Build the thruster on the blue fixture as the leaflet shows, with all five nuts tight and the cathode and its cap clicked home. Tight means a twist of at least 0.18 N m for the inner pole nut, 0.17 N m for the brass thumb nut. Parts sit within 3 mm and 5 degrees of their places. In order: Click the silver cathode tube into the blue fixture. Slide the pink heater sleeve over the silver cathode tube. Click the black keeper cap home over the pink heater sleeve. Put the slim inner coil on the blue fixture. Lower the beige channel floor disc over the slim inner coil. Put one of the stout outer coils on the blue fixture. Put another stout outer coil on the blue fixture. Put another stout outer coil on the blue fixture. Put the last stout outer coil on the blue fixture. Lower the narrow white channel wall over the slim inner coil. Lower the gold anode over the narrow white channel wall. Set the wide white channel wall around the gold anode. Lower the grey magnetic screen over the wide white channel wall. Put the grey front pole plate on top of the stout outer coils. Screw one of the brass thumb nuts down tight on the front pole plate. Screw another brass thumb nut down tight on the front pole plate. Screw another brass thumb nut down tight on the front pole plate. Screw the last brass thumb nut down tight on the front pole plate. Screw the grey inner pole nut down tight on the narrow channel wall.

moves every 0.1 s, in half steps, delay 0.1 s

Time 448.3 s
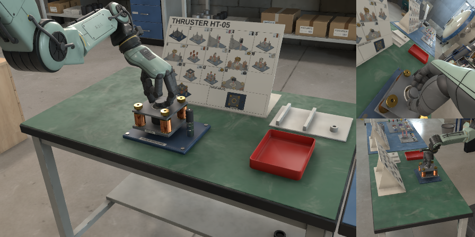C529 R480615493499600499592500462033t520530648i531583650m508583650r487549576e427554416

R499498497501420498500r500499502
R501500498503424499500
R501500498503428499500
R501498498503432499500
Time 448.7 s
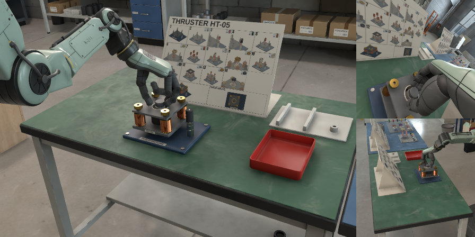C529 R480615492500600499598501520033t520530648i531583650m508582650r487548579e424561399

R501498498503438499500
R501498498503440499500
R501500498501442498500
R503500499500444500500
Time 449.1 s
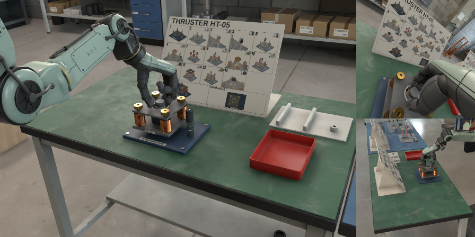C529 R480615492500600499578500563033t520530648i531583650m508582650r487548579e423562391

R503498499502446501500
R503498499502446501500
R501500498502446501500
R503498499502446501500
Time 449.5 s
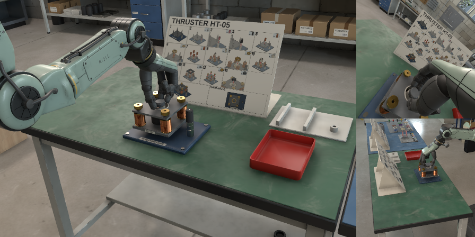C529 R480615492500600499545501589033t520530648i531583650m508582650r487548579e426562390

R503498499500446500500
R503500499500442500500
R503500499502440501500
R503500499499438502500
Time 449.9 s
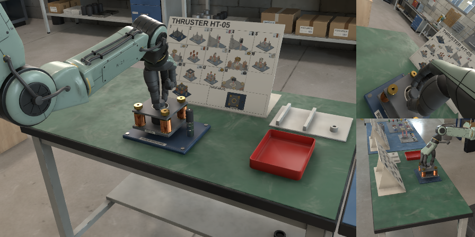C529 R480615492501600500503500600033t520530648i531583650m508582650r487548579e432561394

R503500499499434502500
R502500501499428502500
R502500501499424502500
R502498501497422501500
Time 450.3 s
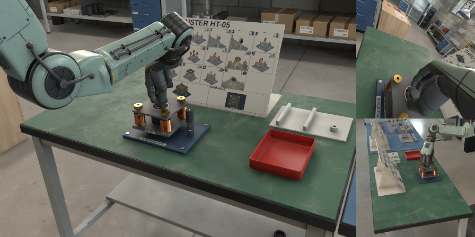C529 R480615492501600500452500588033t520530648i531583650m508582650r487548579e444555405

R503498499497422501500
R502498501497422501500
R502500501497426501500
R500498500497434501500
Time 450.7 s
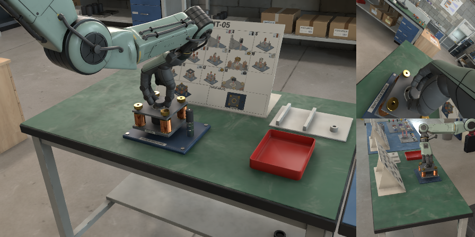C529 R481615492500600501411500546033t520530648i531583650m508582650r487548579e456543420

R500498500497440501500
R500498500498452499500
R500498500500476500500
hold
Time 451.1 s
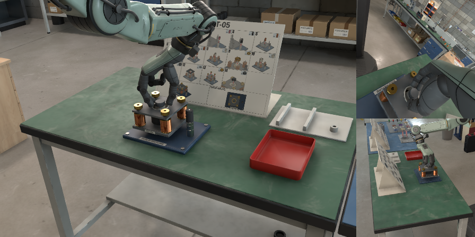C529 R481615492500600500400500507033t520530648i531583650m508582650r487548579e461532431

hold
R500498500498500499500
hold
Rt499502500i500496500m500497500
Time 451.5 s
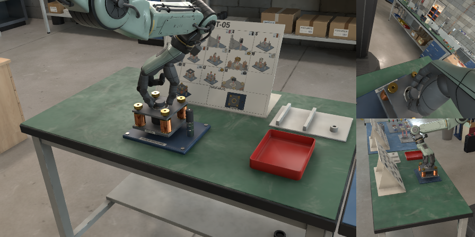C529 R481615492500600500400500506033t520530648i531583650m508582650r487548579e461532431

R500502500500502500500t499506500i500494500m500495500
R501502498500514500500i500494500m500495500
R499500497500536500500t500504500i500494500m500495500
R499500497500554500500t500504500i500499500m500498500
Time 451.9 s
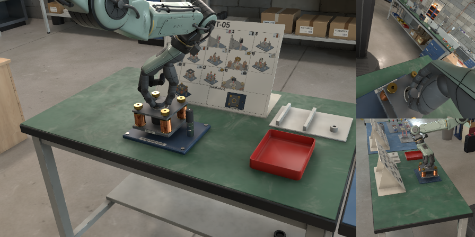C529 R481615492500600499401500515024t519535649i531577650m508578650r487548579e459536427

R499500497502564501500t501504499i499497499m500498499
R498500499502570501500t502511497i499495498m500494497r500500497
R498500499500574500500t503517495i499491497m500491496r500500496
R498500499501578498500t502516495
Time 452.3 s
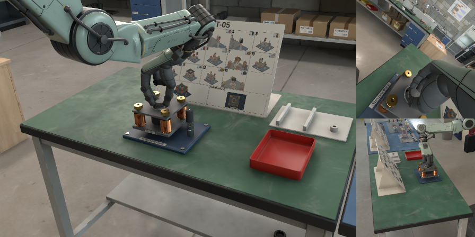C529 R481615492500600499420500560021t519536648i531575650m508577650r487548578e450549412

R498500499501582498500i499491498m500490497r500500496
R498500499503580499500t502516496
R498500499503574499500r500500497
R498500499501570498500m499490496r500501497
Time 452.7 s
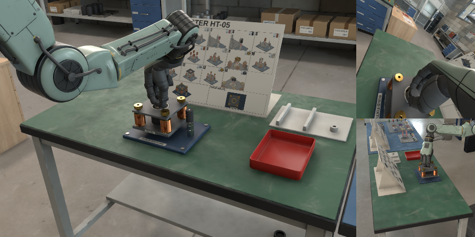C529 R480615492500600500469500595019t519537648i531574650m508577650r487548573e437559399

R498500499501564498500
R498500499501562498500i498492497r500501497
R500500500500560500500
R500500500500556500500r500501498
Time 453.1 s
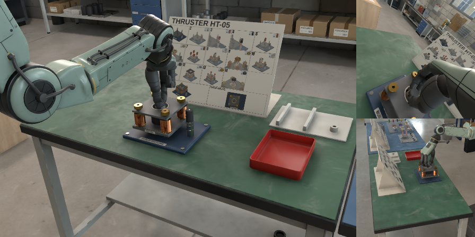C529 R480615492499600500517500598019t519537648i531575650m508577650r487549570e428562392

R498500499499556497500
R498500499499554497500r499501498
R498500499501554498500
R498500499500554500500
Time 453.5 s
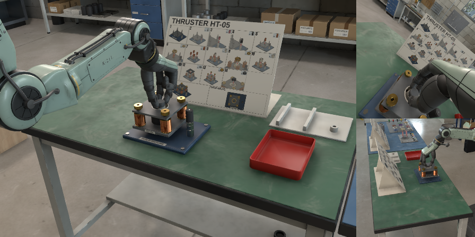C529 R480615492500600500556500583019t519538648i531575650m508577650r486551568e424563390

R500500500498554499500
R500500500498556499500
R498500499498558499500
R498500499498562499500
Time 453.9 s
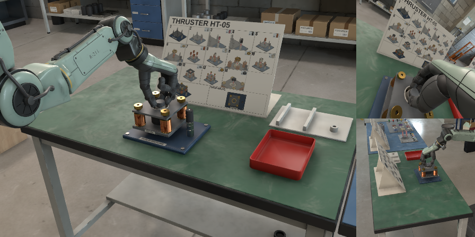C529 R480615492500600501585500552019t520538648i531575650m508577650r486551567e423562394

R500500500498566499500
R500500500497568501500
R500500500499572502500
R500500500500578500500
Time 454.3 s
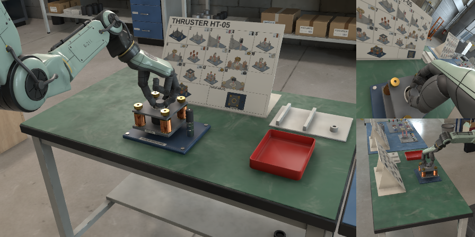C529 R480615493500600500600500503019t520538648i531575650m508577650r486551567e425558407

R500500500497580501500
R500500500497580501500
R500500500497580501500
R500500500499576502500
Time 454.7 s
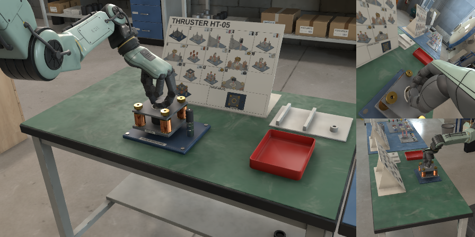C529 R480615493500600500584500445019t520538648i531575650m508577650r486551567e430548426

R500500500499572502500
R498500499499564502500t500515495r500501500
R498500499499556502500
R500500500500550500500
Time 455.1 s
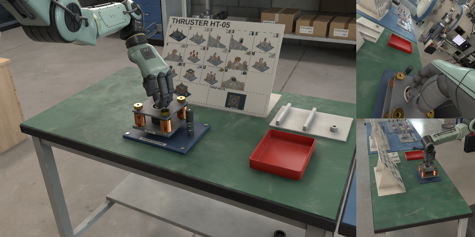C529 R481615493500600500540500408019t520537648i531575650m508576650r486551567e437535441

R498500499500536500500
hold
hold
Rt499514496i499492498m500493497
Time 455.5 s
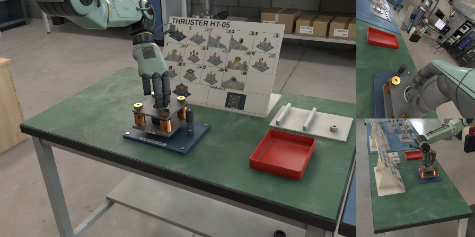C529 R481615493501600500525499403019t520537648i531575650m508576650r486552567e441529446

Rt500507498i499497499m500497499
R498500499502496501500t501500500i500501500m500501500
R497500501502492501500t500499500
R497500501500474500500i500501500m500501500
R497500501500454500500t499499500m500501500
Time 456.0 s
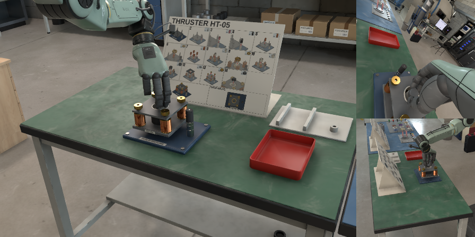C529 R481615493500600500529500404023t521535649i531577650m508578650r486552567e439532443

R498500499500446500500t499498500i500501500m500502500
R498500499501438498500t499495500i499505500m500505500r500499502
R499500502501428498500i499506499m500504500r500498506
R500500500501424498500r501497508
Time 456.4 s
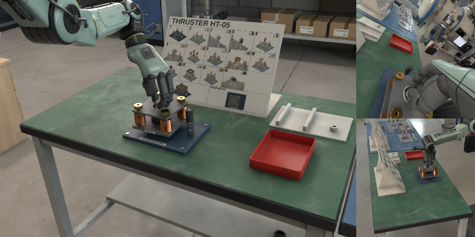C529 R480615492500600500567500425030t520532649i531580650m508581650r486551568e431546429

R500500500501420498500i500501500r501498508
R499500497501418498500r500499506
R499500497501418498500r500500504
R501498498503420499500
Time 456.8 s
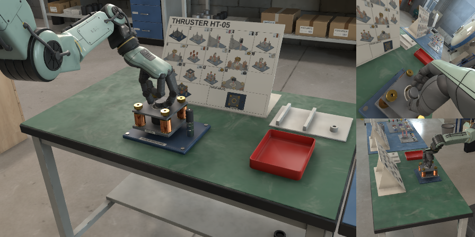C529 R480615492499600499597500476034t520530649i531583650m508582650r487548578e426556411

R501498498503422499500
R501498498501426498500r500500501
R501498498501432498500
R501498498503436499500
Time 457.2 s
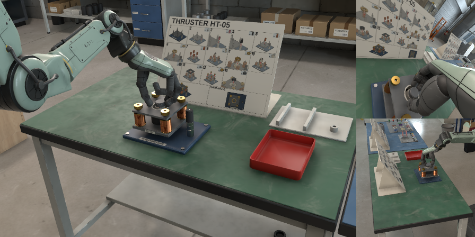C529 R480615492499600498594501533034t520530649i531583650m508582650r487548579e424561397

R501498498503440499500
R501498498503442499500
R503498499503444499500
R503498499503446499500
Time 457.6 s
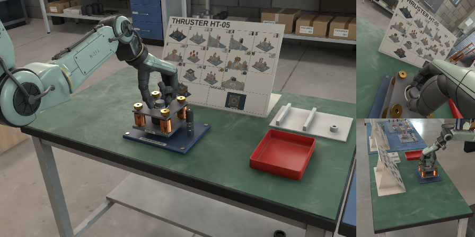C529 R480615492500600499570501571034t520530649i531583650m508582650r487548580e424563391

R503498499503446499500
R503498499502446501500
R503498499502446501500
R503498499500444500500
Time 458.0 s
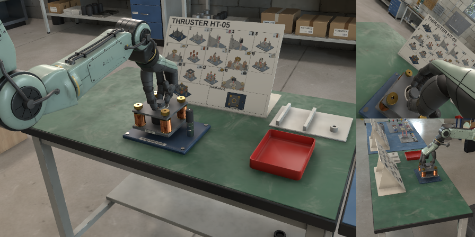C529 R480615492500600500536500593034t520530649i531583650m508582650r487548580e427562391

R501500498500442500500
R503498499500440500500
R503500499500438500500
R502500501499434502500
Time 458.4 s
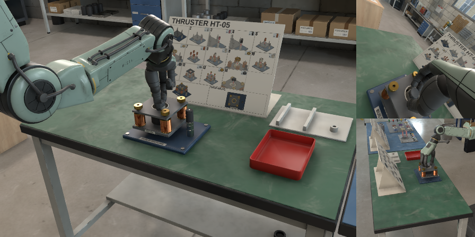C529 R480615492501600500491500600034t520530649i531583650m508582650r487548580e434560396

R502500501499428502500
R504498500499424502500
R503498499499422502500
R502498501497422501500
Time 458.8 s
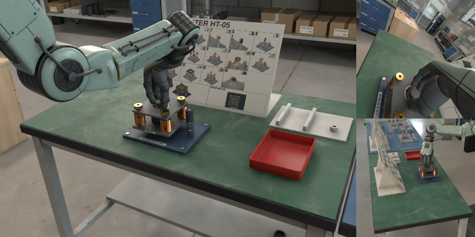C529 R481615492501600500439500580034t520530649i531583650m508582650r487548580e447552408

R502500501497422501500
R502500501497426501500
R500498500498434499500
R500498500498438499500
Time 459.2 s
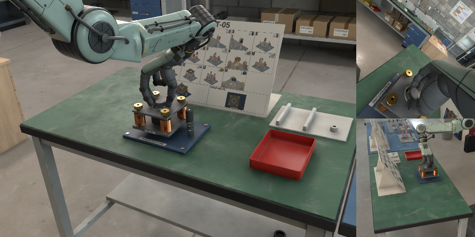C529 R481615492500600500406500534034t520530649i531583650m508582650r487548580e458540424

R500498500497452501500
R500498500497476501500
hold
hold
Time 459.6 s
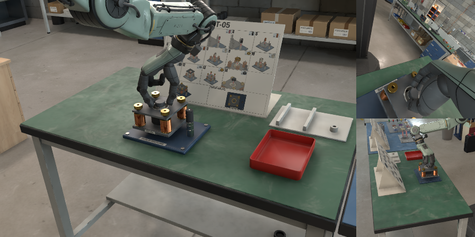C529 R481615492500600500400500506034t520530649i531583650m508582650r487548580e461532431

R500498500
hold
hold
hold
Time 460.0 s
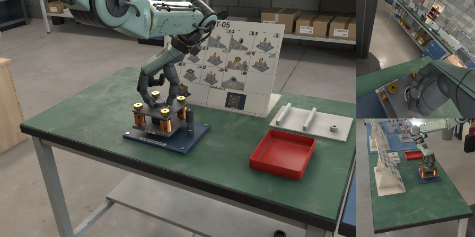C529 R481615492500600500400500506034t520530649i531583650m508582650r487548580e461532431

R502500501
hold
hold
hold
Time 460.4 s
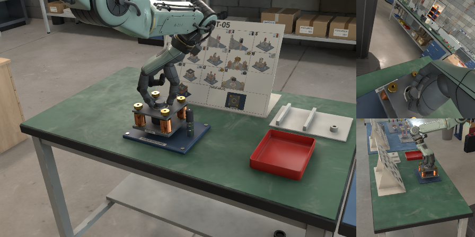C529 R481615492500600499400500506034t520530649i531583650m508582650r487548580e462531432

Rt500503500i500497500m500497500
R500500500500506500500t500506500i500495500m500495500
R500500500500526500500i500495500
R498500499502548501500i500495500m500495500
R499500497503558499500t500503500i500500499m500495500
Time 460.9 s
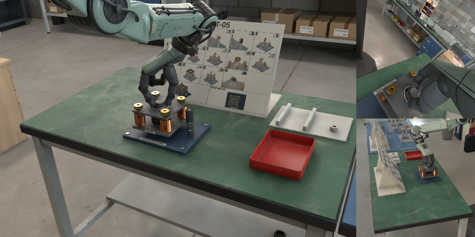C529 R481615492500600499403500526024t520535649i531578650m508578650r487548580e459538425

R499500497501566498500t500499500i500499500m500499500
R499500497500574500500t501506498i499497499m500497498r500500499
R498502499502576501500t501512497i499493499m500494497r500500496
R498502499502578501500t502517495i499491497m500491496
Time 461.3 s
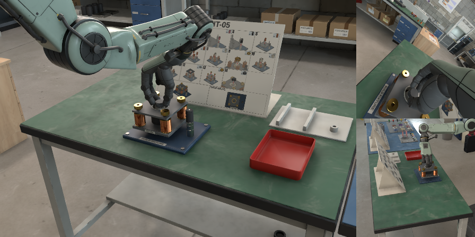C529 R481615492500600499430500571022t519536648i531577650m508577650r487548578e449551410

R498500499501580498500i499492498r500500496
R498500499501578498500i499492498m500491497r500500497
R498500499503574499500r500500497
R498500499503568499500r500500497
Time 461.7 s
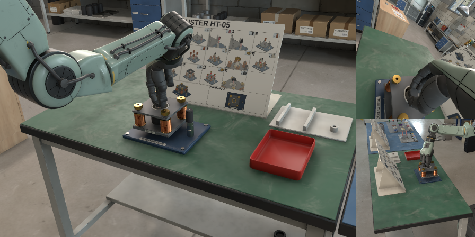C529 R481615492500600500482500598020t519537648i531576650m508577650r487549574e436559398

R498500499501562498500r500501497
R497500501500560500500
R497500501500558500500r500501497
R497500501501556498500
